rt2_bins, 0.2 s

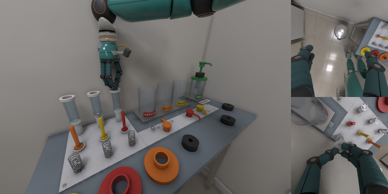R 535 -245 181, -1 0 -100, -44 90 0, 6, tips 0 -12 145, 12 13 147, -12 10 147. L 490 290 369, 0 0 -100, 0 -100 0, 126, tips 0 75 145, 12 -74 147, -12 -74 147. Base. Head -45 24. Camera 174 -65 294, 65 -64 -41, -70 -71 0

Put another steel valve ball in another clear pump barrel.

0 128 128 127 128 128 128 255 128 128 128 128 128 128 128 128 128 128 128 128 128 128 128 0 128 128 128 128 128 128 128 128 128 128 128 128 128 128
